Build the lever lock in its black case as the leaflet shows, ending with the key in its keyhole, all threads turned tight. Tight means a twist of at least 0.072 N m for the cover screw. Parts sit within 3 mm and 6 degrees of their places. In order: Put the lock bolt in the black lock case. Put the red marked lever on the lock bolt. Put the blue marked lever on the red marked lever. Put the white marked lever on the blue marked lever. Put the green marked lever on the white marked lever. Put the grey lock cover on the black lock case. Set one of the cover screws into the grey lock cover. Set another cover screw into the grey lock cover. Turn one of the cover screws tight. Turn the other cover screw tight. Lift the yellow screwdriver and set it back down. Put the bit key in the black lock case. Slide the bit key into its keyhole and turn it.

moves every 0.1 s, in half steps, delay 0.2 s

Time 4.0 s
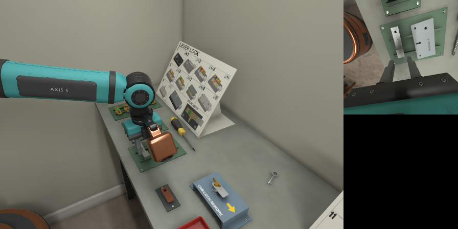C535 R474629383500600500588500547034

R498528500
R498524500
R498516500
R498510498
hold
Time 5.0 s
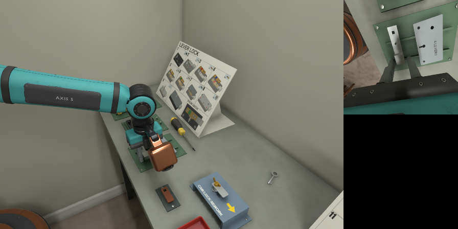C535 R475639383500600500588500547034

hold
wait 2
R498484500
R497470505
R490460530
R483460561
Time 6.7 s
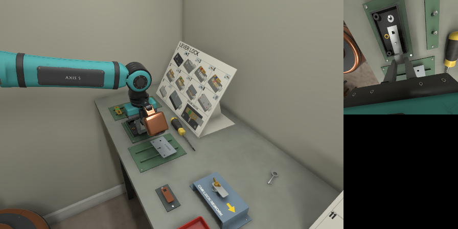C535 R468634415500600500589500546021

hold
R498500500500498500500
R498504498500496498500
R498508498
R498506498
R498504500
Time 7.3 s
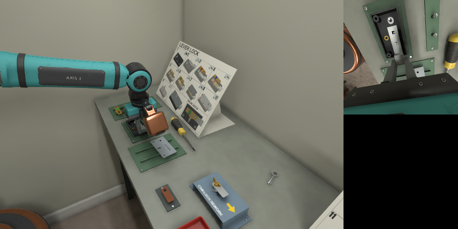C535 R468634416500600500588500547021

hold
hold
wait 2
R496504499
R496510499
R498516498
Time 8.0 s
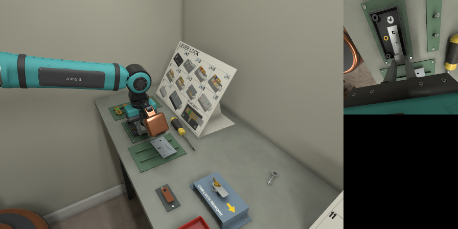C535 R468636416501600500588500548021

R498516500
R498512500
hold
hold
hold
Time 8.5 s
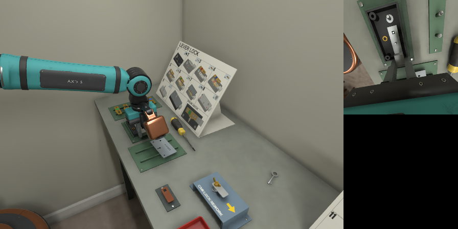C535 R468639416500600500588500548021

R498498498500500500510
hold
hold
hold
hold
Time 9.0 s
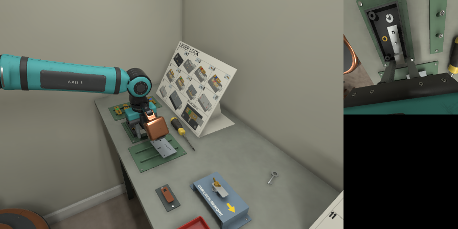C535 R468639416500600500588500548031

hold
R498474500
R497454505
R488446530
R477454562
R466470598
R459482621
R453490636
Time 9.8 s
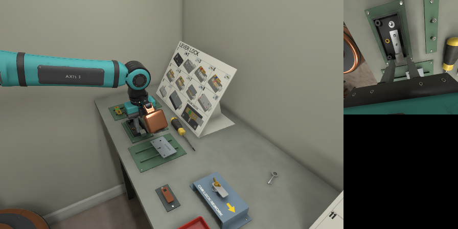C535 R467633419501600500588500548031

R452494642
R450496645
R452498642
R455502634
R459506621
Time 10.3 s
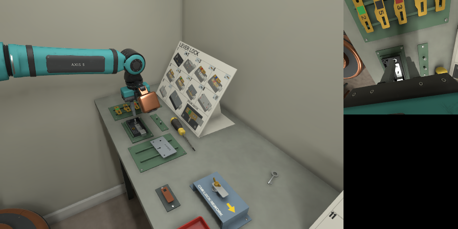C535 R459631445501600499588500548031

R466508596
R474510571
R484504541502502500500
R491502520
hold
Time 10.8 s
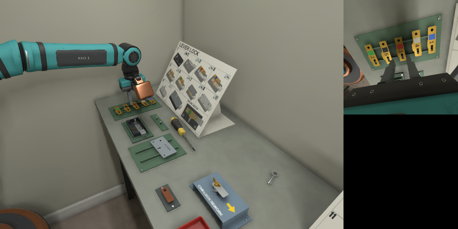C535 R453632468501600499588500548031

hold
hold
R498506500
R498516500
R498520500
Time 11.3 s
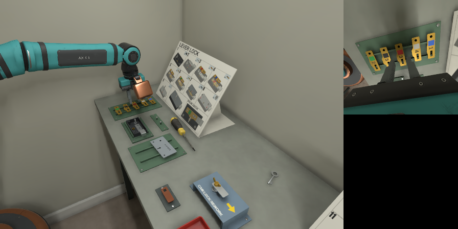C535 R452633471501600500588500547031

R498520500500498500500
R498518500
R498520500
R498516500
R498510498
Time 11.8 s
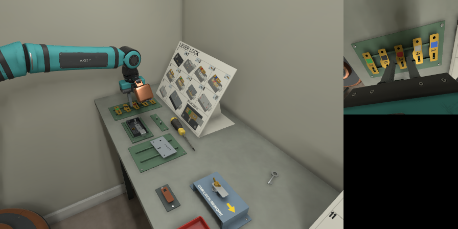C535 R452637471500600500588500548031

R498504498
hold
hold
R498498500500500500469
hold
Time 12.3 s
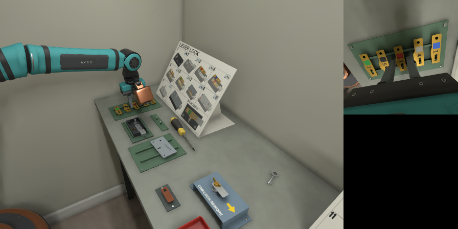C535 R452640471500600500588500548031

hold
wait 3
R496482499
R497470494
R502456473
R510454444
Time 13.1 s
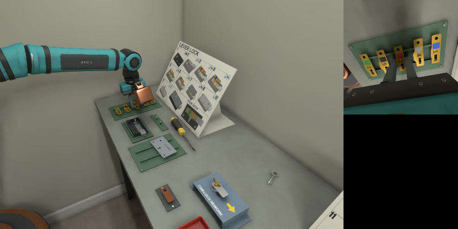C535 R452639471500600500588500548023

R519458410
R523468383
R527480367
R526490361
R525500369
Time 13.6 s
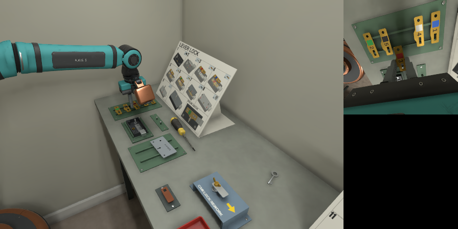C535 R455632457500600500588500548023

R523506381
R517510407
R512508432
R506506461
hold
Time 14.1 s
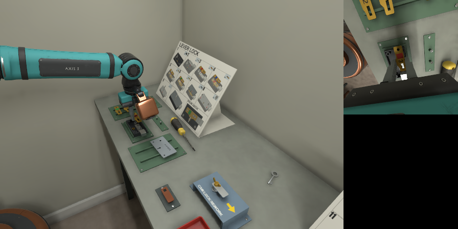C535 R459632435500600501588500548023

hold
hold
hold
R498502498
R498508498500502500500
R498512498
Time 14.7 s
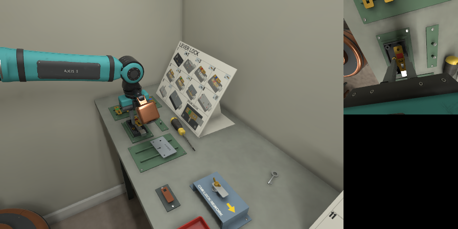C535 R460633430500600500588500548023

R498512498
R498508498
hold
hold
hold
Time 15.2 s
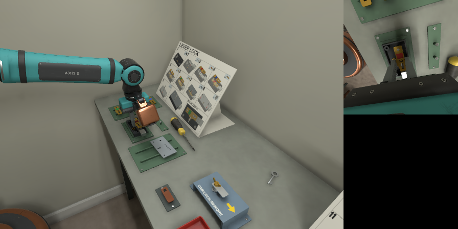C535 R460636430500600500588500547023

R498498500500500500510
R498498500500500500509
hold
hold
hold
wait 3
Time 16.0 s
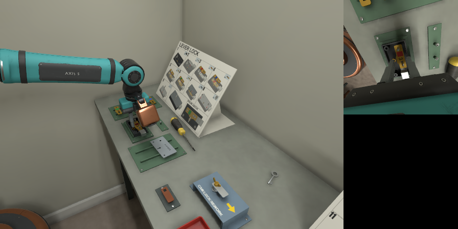C535 R460636430500600500588500547032

R496486499
R497478505
R502470528
R509470559
R514478595
R520484620
R521490632
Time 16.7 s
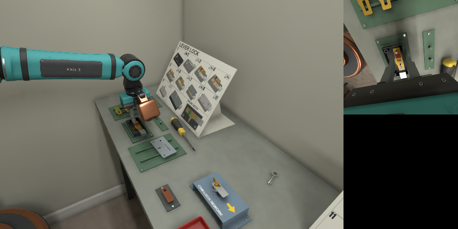C535 R461632435500600500588500547032

R522494638
R521496641
R520498639
R519502631
R517506617
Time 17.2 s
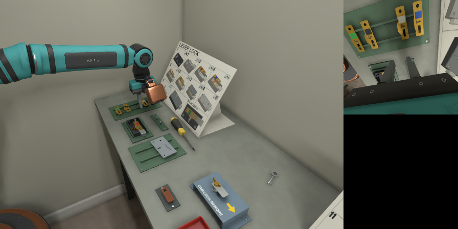C535 R466631461500600499588500547032

R513508591
R510508567
R504506538
R501502518
hold
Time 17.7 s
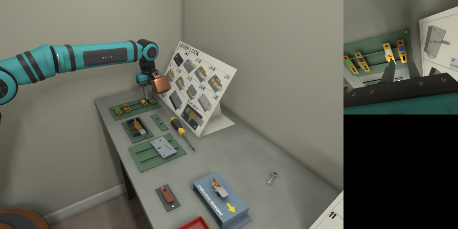C535 R470633481500600499588500547032

hold
hold
R498502502502498500497
R501508504
R501518504
R500524502500500500500
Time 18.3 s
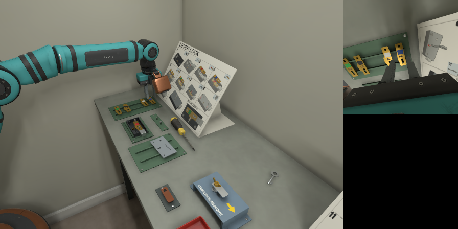C535 R470633482500600500588500547029

R498526500
R498522498
R496516499
hold
R498502500
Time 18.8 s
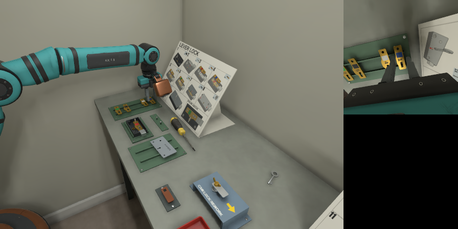C535 R471638483500600500588500548029

R498498500
R498498500500500500471
hold
hold
hold
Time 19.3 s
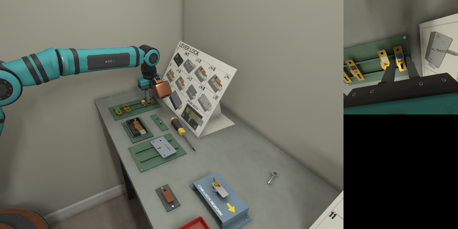C535 R471639483500600500588500548029

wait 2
R498484498
R497470494
R492456473
R488452443
R480458408
R476468380
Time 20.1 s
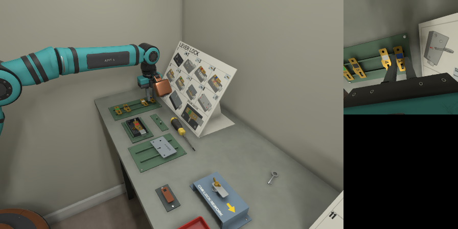C535 R471636482500600500588500548021

R474480364
R473490356
R473496356
R473498356
R472502367
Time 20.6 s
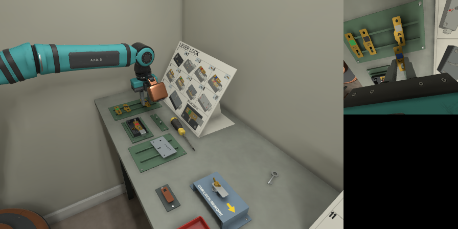C535 R466631460500600501588500548021

R476506380
R480508406
R484508432
R490506459
R493502479
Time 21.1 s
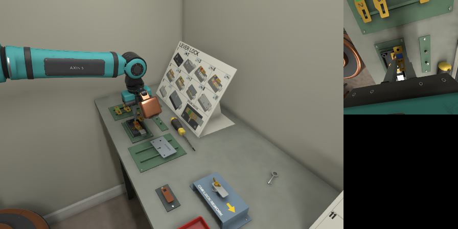C535 R462632437500600501588500548021

hold
hold
hold
R498502500
R498508500
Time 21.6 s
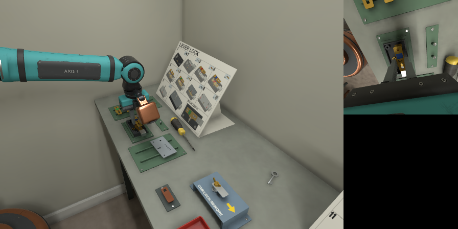C535 R460633430500600500588500548021

R498512500
R498512500
R498508498
hold
hold
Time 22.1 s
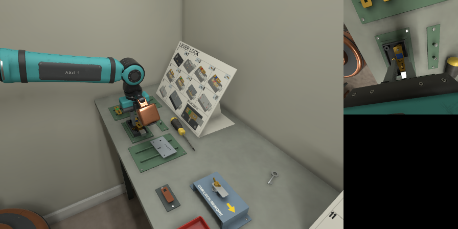C535 R460635430500600500588500548021

hold
hold
R498498500500500498510
R498498500500500498509
hold
R496496501500500500500
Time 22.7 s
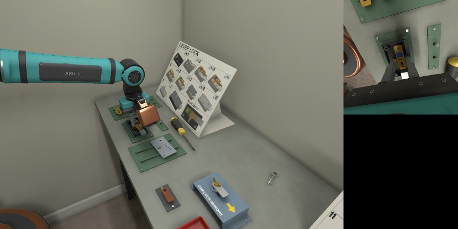C535 R460636430500600500588500548031

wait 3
R498488498
R498478502500500500503
R500472524
R498472553
R498478585
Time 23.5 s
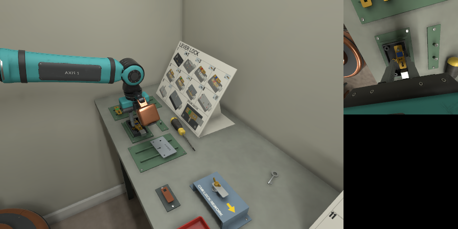C535 R460635430500600500588500548031

R498484609
R500488623
R499492630
R499496630
R498500628
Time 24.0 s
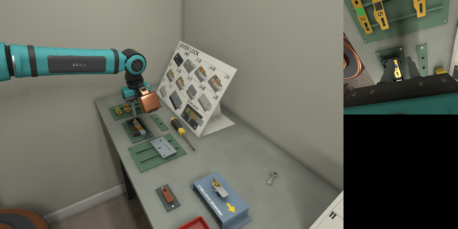C535 R461631443500600500588500548033

R497504618
R497508604
R497508579
R498506557
R499504533
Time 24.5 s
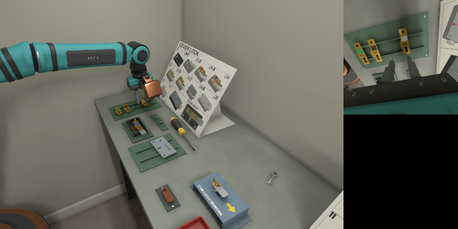C535 R461632470500600499588500548033

hold
hold
hold
hold
R496506501
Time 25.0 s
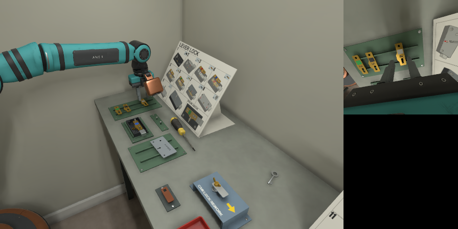C535 R462633477500600500588500548033

R496516503
R496520503
R498520502
R498520500
R498520498
R498516498
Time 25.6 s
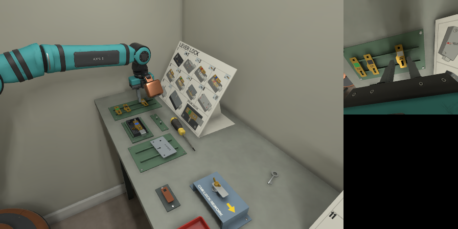C535 R462636478500600500588500548033

R498510498
R498504500
hold
hold
R498498500500500500467
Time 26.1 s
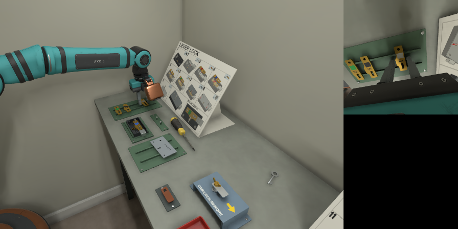C535 R462639478500600500588500548033

hold
hold
hold
hold
hold
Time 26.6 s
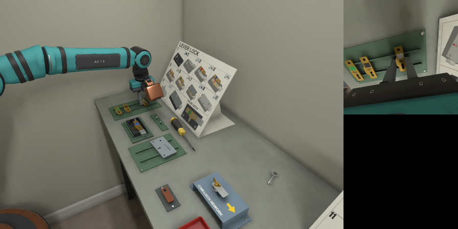C535 R462639478500600500588500548024

R496482499
R497470494
R496458474
R496456448
R496460416
R496466391
R496478375
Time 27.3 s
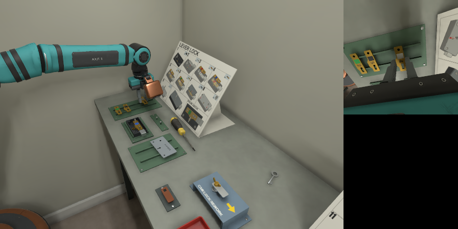C535 R461634474500600500588500548024

R495486369
R494494365
R495498367
R496502377
R497506393
